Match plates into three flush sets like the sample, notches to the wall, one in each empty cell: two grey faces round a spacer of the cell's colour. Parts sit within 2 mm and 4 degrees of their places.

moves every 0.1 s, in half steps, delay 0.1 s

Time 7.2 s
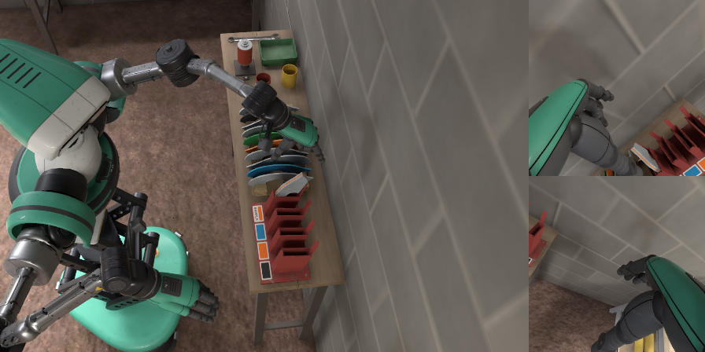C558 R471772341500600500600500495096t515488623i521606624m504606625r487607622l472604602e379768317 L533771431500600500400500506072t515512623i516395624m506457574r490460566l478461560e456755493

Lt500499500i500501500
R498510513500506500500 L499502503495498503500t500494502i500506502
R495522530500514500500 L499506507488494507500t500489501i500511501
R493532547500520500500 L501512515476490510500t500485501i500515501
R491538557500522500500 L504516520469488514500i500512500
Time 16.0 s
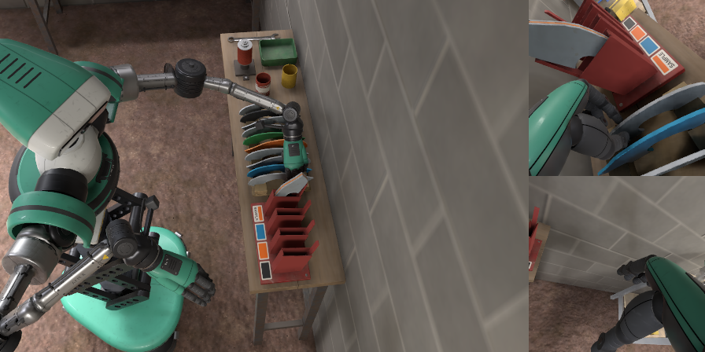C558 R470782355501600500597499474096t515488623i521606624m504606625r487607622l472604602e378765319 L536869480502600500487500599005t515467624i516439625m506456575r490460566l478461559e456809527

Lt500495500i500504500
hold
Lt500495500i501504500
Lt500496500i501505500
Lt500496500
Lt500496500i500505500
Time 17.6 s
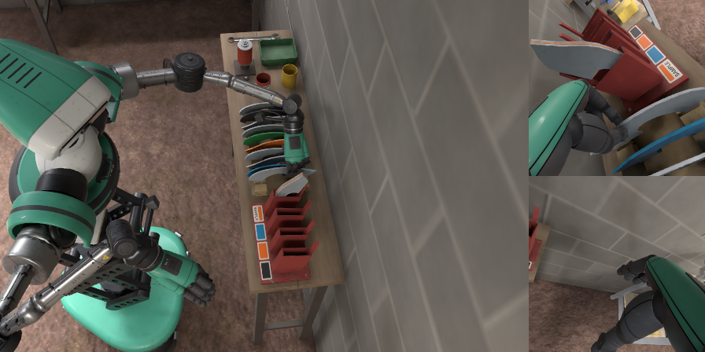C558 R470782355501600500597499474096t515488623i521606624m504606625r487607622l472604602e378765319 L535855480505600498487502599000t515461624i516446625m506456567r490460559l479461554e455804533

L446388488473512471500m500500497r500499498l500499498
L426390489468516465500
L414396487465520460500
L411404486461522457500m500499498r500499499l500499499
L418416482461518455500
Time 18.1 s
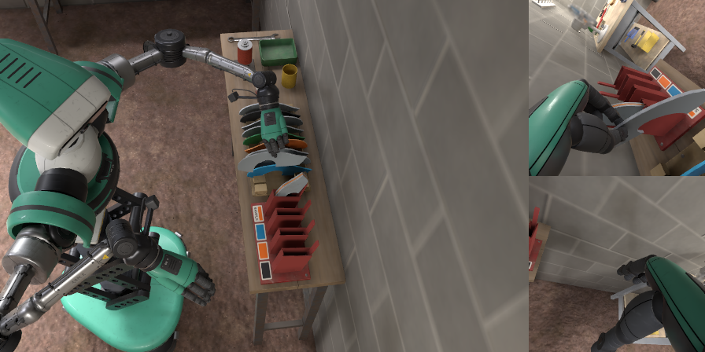C558 R469782355501600500597499474096t515488623i521606624m504606625r487607622l472604602e378765319 L518827475534589470507530595000t515461624i516446625m506456564r490459557l479460552e435802555

L436428477460514453500
L460446467460508453500r499499499l500499499
L488466456459502452500
L517488439461494453500
L542508421464484453500
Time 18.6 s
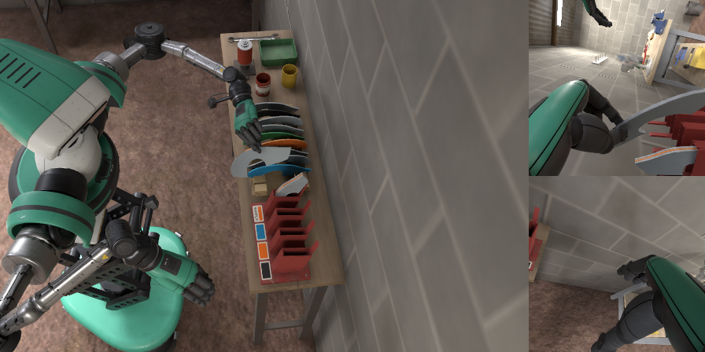C558 R469782355501600500597499474096t515488623i521606624m504606625r487607622l472604602e378765319 L510813466561557444528551582000t515461624i516446625m506455563r490458556l478458551e423805562

L557512402468472456500
L561508389475462461500
L558502379488458468500
L554500372502456474500
L546500374516458478500e606444422
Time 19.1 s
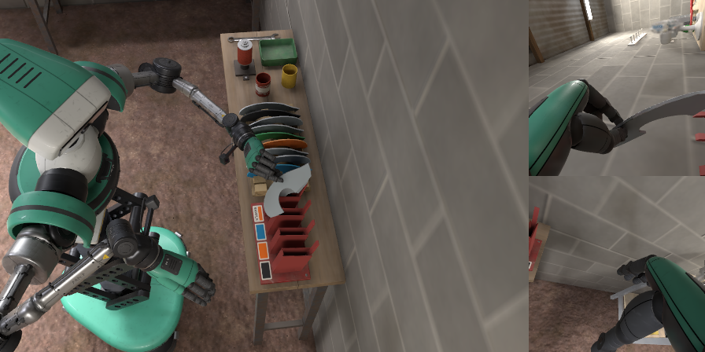C558 R470782355501600500597499474096t515488623i521606624m504606625r487607622l472604602e378765319 L526814440588522458524557579000t515461624i516446625m506455563r490458556l478458551e433827545

L541504385529458482500e605422413
L534512398539460488500
L526512416545464495500
L519510433543470500500
L511508449538476503500
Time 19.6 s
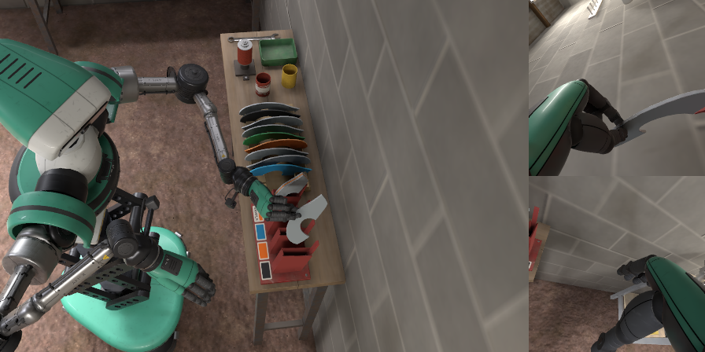C558 R470782355501600500597499474096t515488623i521606624m504606625r487607622l472604602e378764319 L536816414598518498497526597000t515460624i516446625m506455563r490458556l478458551e460806518

L509506461530482505500
L506504472522486502500
L503502480514490501500
hold
hold
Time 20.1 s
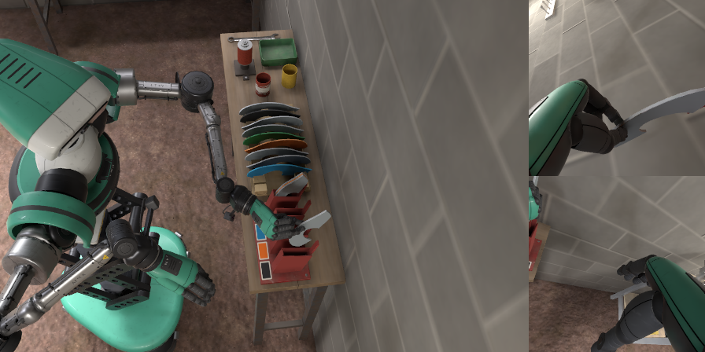C558 R470782355501600500597499474096t515488623i521606624m504606625r487607622l472604602e378765319 L537817407597519513485508599000t515460624i516446625m506455563r490458556l478458551e463800506

hold
hold
L501510502493502495500e497512506
L499520503487506489500
L496528502
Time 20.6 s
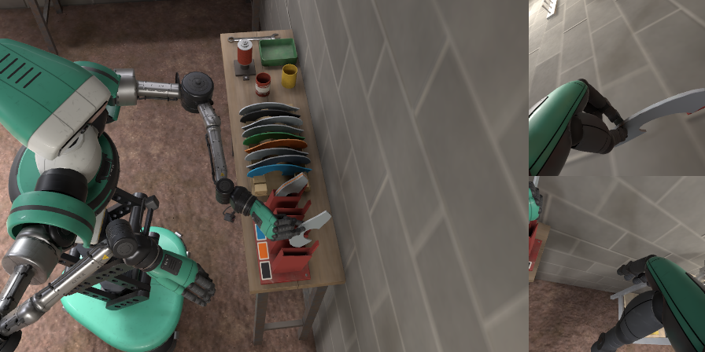C558 R470782355501600500597499474096t515488623i521606624m504606625r487607622l472604602e378765319 L537819407598516510488513598000t515460624i516446625m506455563r490458556l478458551e463803507

L496524500
L496524497
L496526497
L495526496502500499500
L496526493
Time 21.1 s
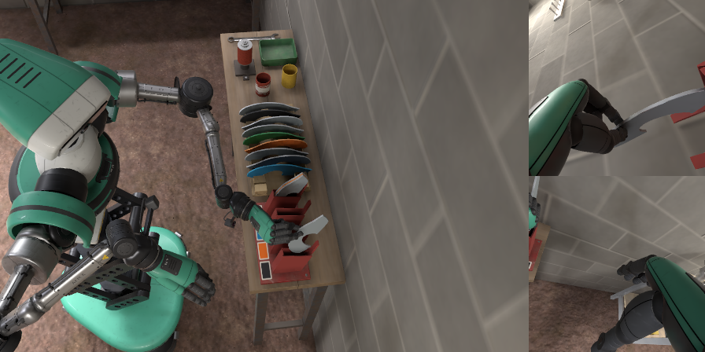C558 R470782355501600500597499474096t515488623i521606624m504606625r487607622l472604602e378765319 L536826407599514509489514598000t515460624i516446625m506455563r490458556l478458551e462808507

L496526493
L498526492502502499500
L496530493
L494534494500500500500e497514490
L493538495e494516489
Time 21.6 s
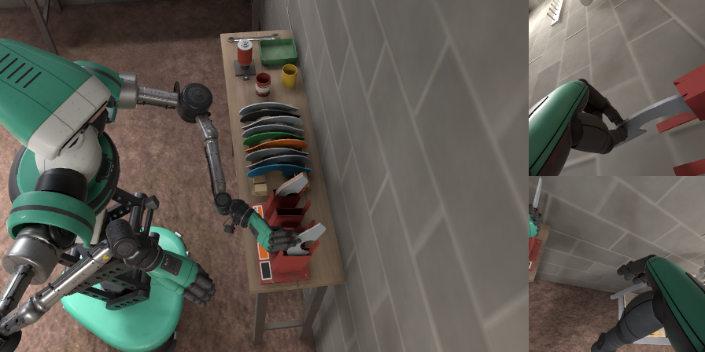C558 R470782355501600500597499474096t515488623i521606624m504606625r487607622l472604602e378765319 L536833405599514509489514598000t515460624i516446625m506455563r490458556l478458551e461812505

L494540497497500499500e493520490
L494540497497500499500
L492542497
L492542497498500501500
L494542497
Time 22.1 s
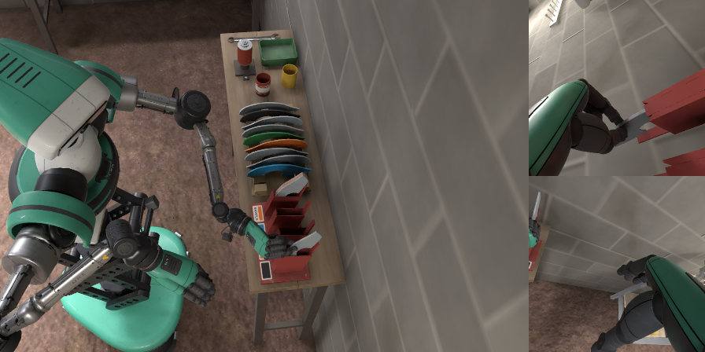C558 R470782355501600500597499474096t515488623i521606624m504606625r487607622l472604602e378764319 L534844404599514509489515598000t515460624i516446625m506455563r490458556l478458551e459818502

L497526499
L497508499
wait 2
Lt501492498i501507498r500499500
Lt500497499i500502499
Lt500501500i500499500r500501500
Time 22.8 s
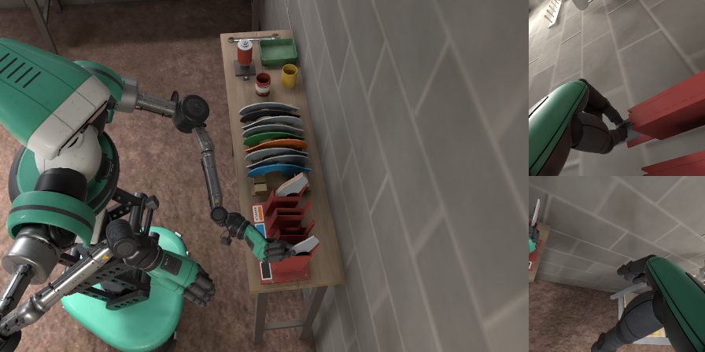C558 R470782355501600500597499474096t515488623i521606624m504606625r487607622l472604602e378764319 L533848404599514509489516598000t515461624i516446625m506455563r490458556l478458551e458820501

Lt500502500r500501500
Lt500502500i500499500
Lt500502500i499498500
Lt500505500i499495500m500500502r500500501l500501501
Lm500499504r500502503l500501503
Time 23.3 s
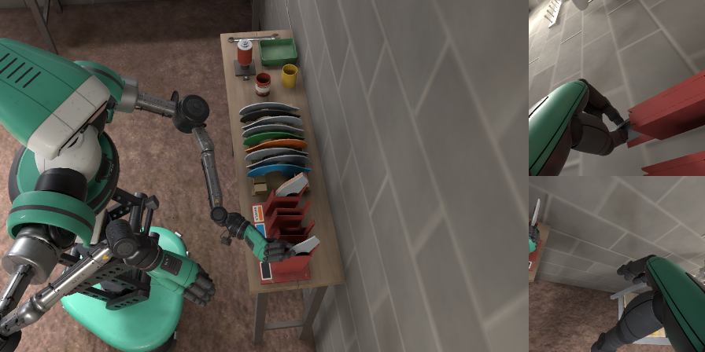C558 R470782355501600500597499474096t515488623i521606624m504606625r487607622l472604602e378764319 L533848404599514509489516598000t515463624i516444625m506455563r490458556l478458550e458820501

Lm500501505r500501506l501503504
Li500498500m500502507l501502505
Lr500500503l501501503
Lm500499503r500500502
L496500502m500500502r500500502l500500502
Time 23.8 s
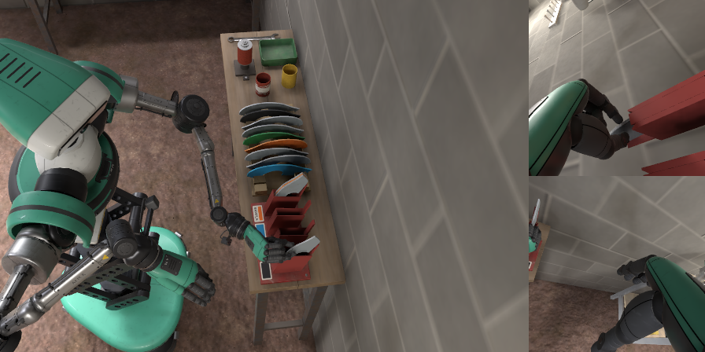C558 R470782355501600500597499474096t515488623i521606624m504606625r487607622l472604602e378764319 L533848404599514509489516598005t515468624i516439625m506457571r490460562l479461556e458820501

L482496500m500500502r500500502
L465492503500500504500m500501503r500500502
L463484520499500519500r500500502l501500502
L471476544500500530500e509462561
L480472578498502535500e506448589
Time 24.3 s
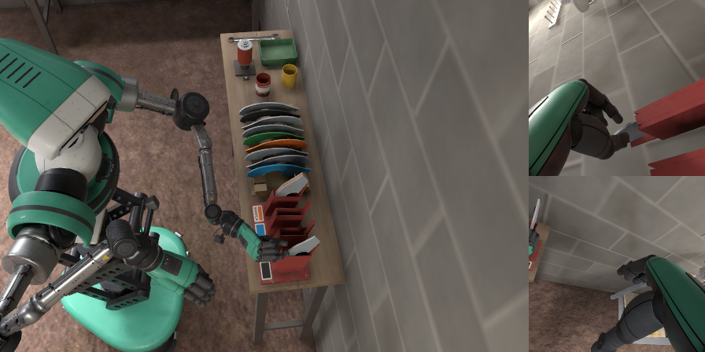C558 R470782355501600500597499474096t515488623i521606624m504606625r487607622l472604602e378765319 L527846406597523509488515598005t515468624i516439625m506457574r490460565l479461559e458817509

L485478608498502535500e493444610
L487482625499502532500
L484482628500502530500
L484486628500500530500
L487488629500500530500e444436604
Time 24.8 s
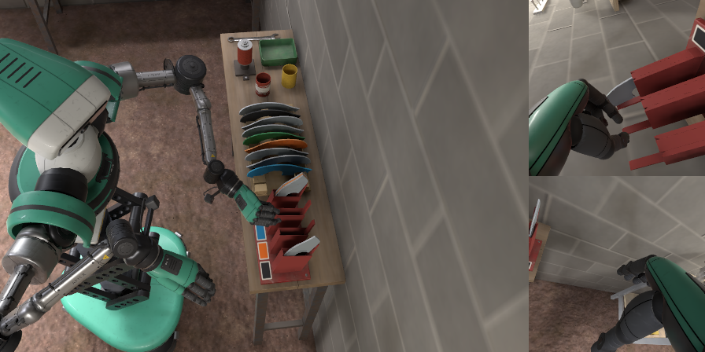C558 R470782355501600500597499474096t515488623i521606624m504606625r487607622l472604602e378765319 L522842434587549506486512598005t515468624i516439625m506457574r490459566l479461559e451803538

L491492629500502530500e437432594
L496496629501502531500e434432580
L502502623501502531500e440434561
L504504615500500530500e446438547
L509506606499500528500e456444532
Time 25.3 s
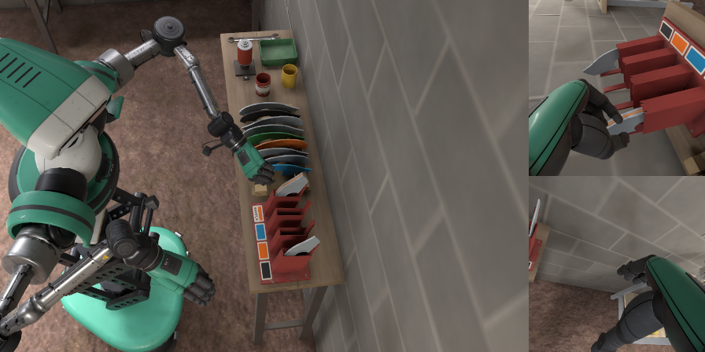C558 R470782355501600500597499474096t515488623i521606624m504606625r487607622l472604602e378765319 L519842466572569505486508599005t515468624i516439625m506457574r490459566l479461559e435787557

L511506598500500525500e465462523
L512508595499500523500e463498524
L513514606501500527500e467526522
L515518619500500530500
L516522625499502532500
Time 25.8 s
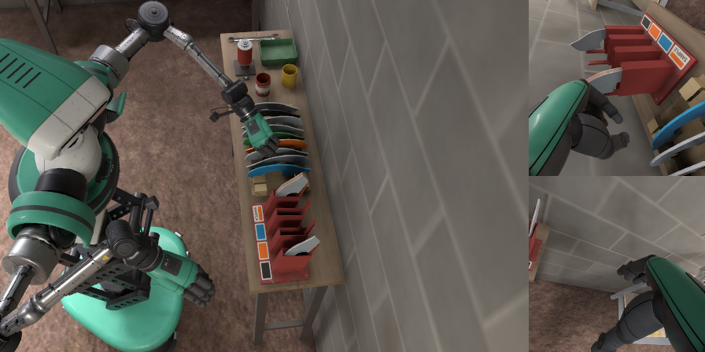C558 R470782355501600500597499474096t515488623i521606624m504606625r487607622l472604602e378765319 L521845493554584504484505599005t515468624i516439625m506457574r490459566l479461559e426787563

L516524625499502532500
R500500500 L517524622499504532500
L517524622501502531500e534504482
L518524615501502531500
L518522606502502529500
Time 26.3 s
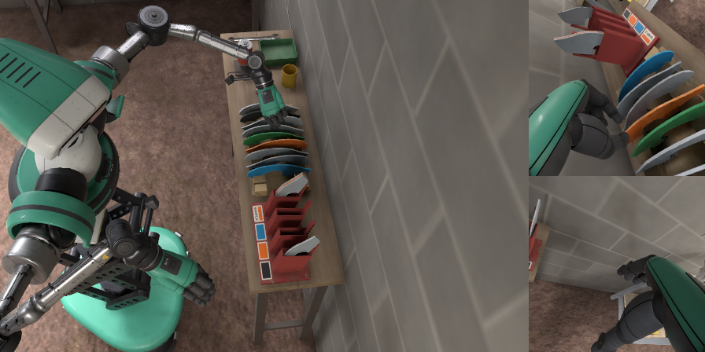C558 R470782355501600500597499474096t515488623i521606624m504606625r487607622l472604602e378765319 L524852525529596502486502599005t515468624i516439625m506457574r490459566l479461559e431789560

L514522590501500524500
L511524576501500520500
L508526554503500514500
L505526536503500510500
L501518520
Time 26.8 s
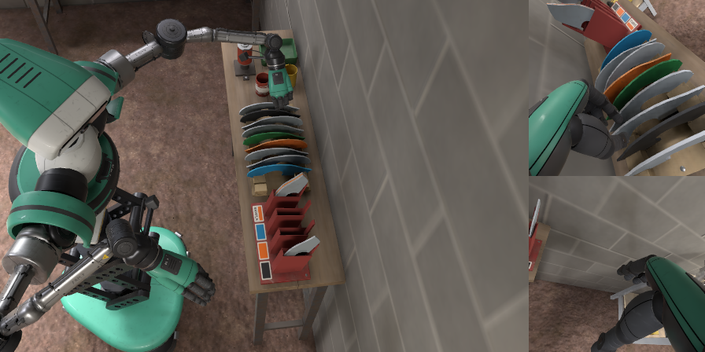C558 R470782355501600500597499474096t515488623i521606624m504606625r487607622l472604602e378765319 L527859544511599501487500599005t515468624i516439625m506457574r490459566l479461559e444795549

hold
hold
hold
L503516501500500500500
L504532500
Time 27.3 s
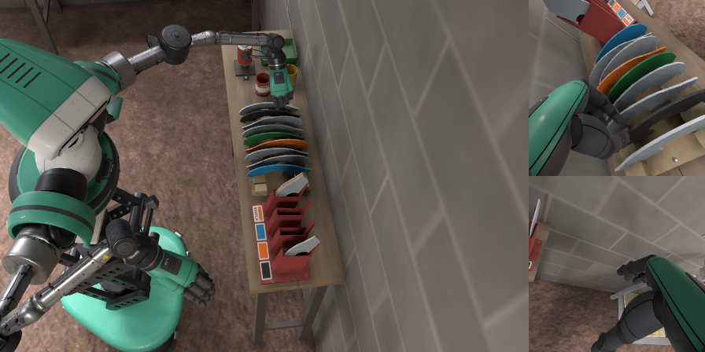C558 R469782355501600500597499474096t515488623i521606624m504606625r487607622l472604602e378765319 L527860546510599502486500599005t515468624i516439625m506457574r490459566l479461559e445796548

L504540500
L501534502
L498524501
L498514501
L500506500
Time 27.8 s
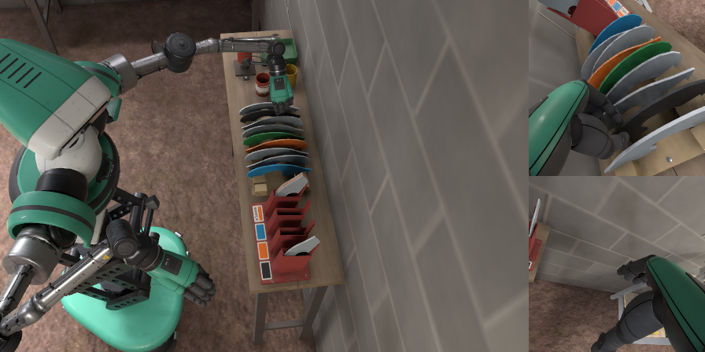C558 R470782355501600500597499474096t515488623i521606624m504606625r487607622l472604602e378765319 L527868546510600501487500599005t515468624i516439625m506457574r490459566l479461559e447800545

hold
hold
Lt500497500i500502500
Lt500494500i500505500
hold
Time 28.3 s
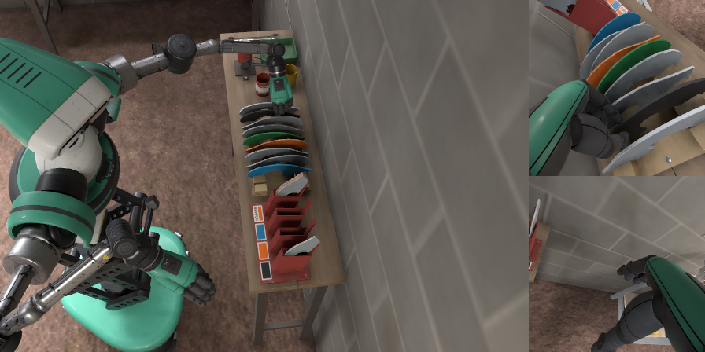C558 R470782355501600500597499474096t515488623i521606624m504606625r487607622l472604602e378765319 L527869546510599502487500599002t515465625i516441626m506457574r490459566l479461559e447801544

Lt500495500i500505500
L500500500t500495500i500505500
Lt500495500i500505500
Lt501497499i501503499
Lt501493497i501508497m500500498r500500498l500499499
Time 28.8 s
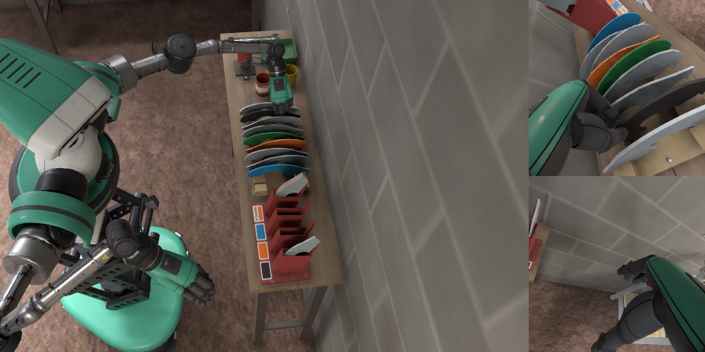C558 R469782355501600500597499474096t515488623i521606624m504606625r487607622l472604602e378765319 L527869546510599502486500599000t515461625i516445627m506457574r490459566l479461559e447801544

L500498500t501490495i502511495m500500497r500500497l500500497
L500482500t501490496i502510496m500500497l501500497
L500462500t501489496i502511496m500500497r500500497l501500497
L497438499t501489497m500500497r500500497
L495420496500500496500m500500497l500500498
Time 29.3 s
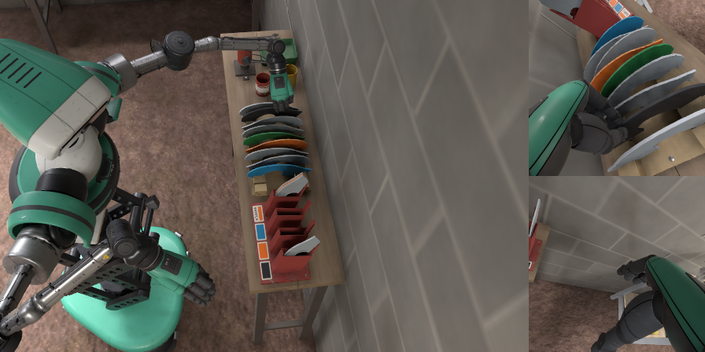C558 R470782355501600500597499474096t515488623i521606624m504606625r487607622l472604602e378765319 L527863546510599502486500599000t515460624i516445626m506457570r490460562l479461555e445797547

L489402488500500491500m500500497r500500497l500500498
L482396471501498484500
L480410441502498474500m500500497r500499497l500499498e420460563
L479434409503498467500
L481464383502500465500m500500497r500499498l500499498
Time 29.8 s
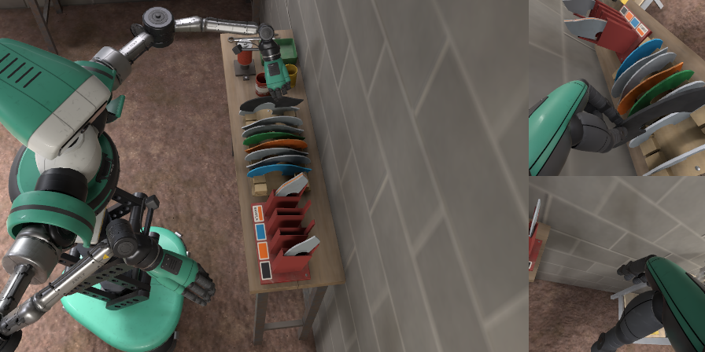C558 R469782355501600500597499474096t515488623i521606624m504606625r487607622l472604602e378764319 L524840535528596504485500599000t515460624i516445626m507456566r490459558l479460553e428787562

L485486372500500466500
L487490369501500468500
L487484369501500468500m500499498r499499499l500499499e489494506
L485470372502500470500e502488499
L482462376500500470500e512486493
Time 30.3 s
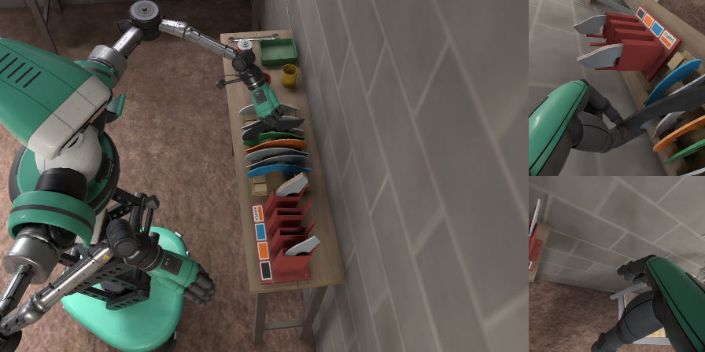C558 R470782355501600500597499474096t515488623i521606624m504606625r487607622l472604602e378765319 L522835503554584507484502599000t515460624i516445626m507456563r490458556l478459551e422786565

L482456376501500472500
L485456377501500472500
L486464376501500472500
L491468376502498470500
L497472375502498470500
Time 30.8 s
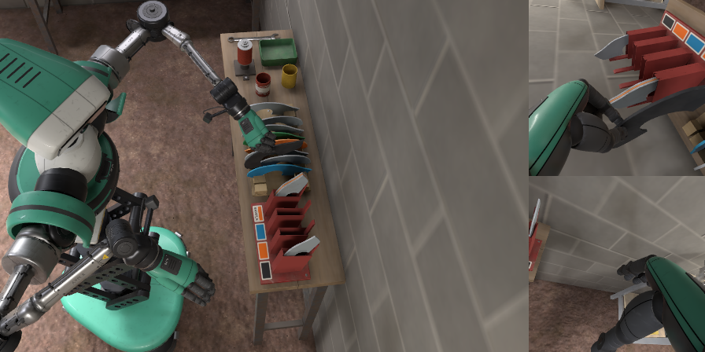C558 R470782355501600500597499474096t515488623i521606624m504606625r487607622l472604602e378765319 L519824471573568509484503599000t515460624i516445626m507455563r490458556l478458551e433784559

L504472376501498468500
L513474375501498468500e582512420
L523472377501498468500
L531474379503498467500
L533482383504498464500
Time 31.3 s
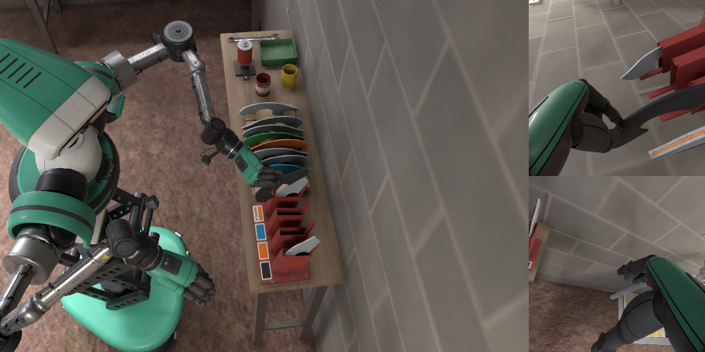C558 R470782355501600500597499474096t515488623i521606624m504606625r487607622l472604602e378765319 L524817438589545512484506598000t515460624i516445626m507455563r490458556l478458551e453787538

L533496392504498461500e551536396
L532506402503498462500e538538401
L529514419503498467500e526538412
L529518435503498471500e515536426
L529516457503498480500
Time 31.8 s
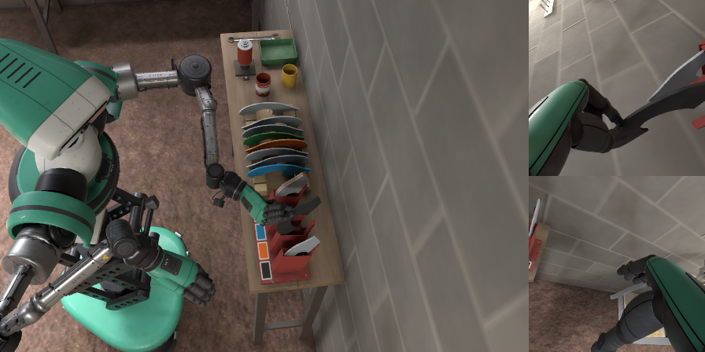C558 R470782355501600500597499474096t515488623i521606624m504606625r487607622l472604602e378765319 L532817414598517514485509598000t515460624i516445626m507455563r490458556l478458551e463796514

L530512475502498487500
L522508491
hold
hold
hold
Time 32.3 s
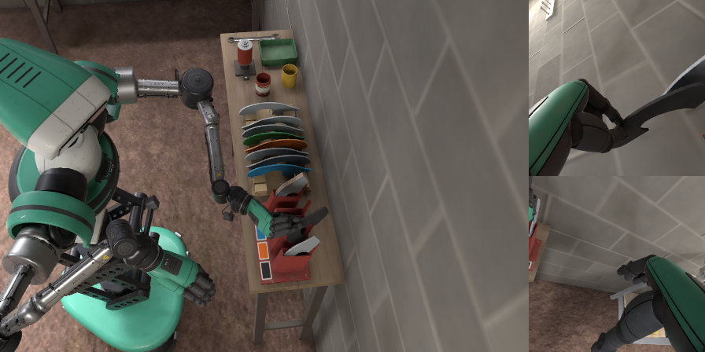C558 R470782355501600500597499474096t515488623i521606624m504606625r487607622l472604602e378765319 L536818410598512515484509598000t515460624i516445626m507455563r490458556l478458551e463799508

hold
L507506487494504492500
L512512476489506488500
L507520478491506491500
L499522489
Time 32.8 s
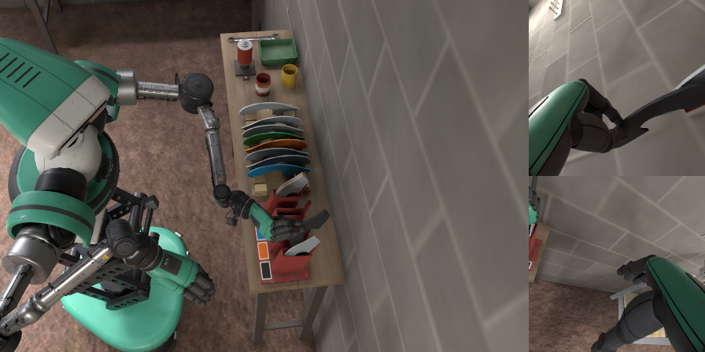C558 R470782355501600500597499474096t515488623i521606624m504606625r487607622l472604602e378765319 L537820407599507512487514598000t515460624i516445626m507455563r490458556l478458551e463802507

L495524496502500499500
L495524498
L495524498502502499500
L497524499502502499500
L499522498503502501500
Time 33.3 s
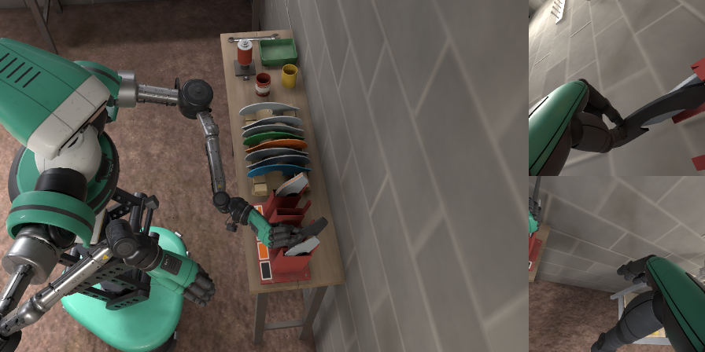C558 R470782355501600500597499474096t515488623i521606624m504606625r487607622l472604602e378765319 L536826406599506510489514598000t515460624i516445626m507455563r490458556l478458551e462806505

L496524497503502501500e500504496
L495528498e500508496
L495532498e497514495
L496534500
L496532500
